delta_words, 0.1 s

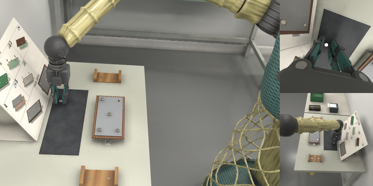R -244 887 1029, 0 100 -1, 100 0 2, 23. Base. Camera 918, 5 63 77, 100 -9 0

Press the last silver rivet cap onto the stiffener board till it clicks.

R down 9 B500500500
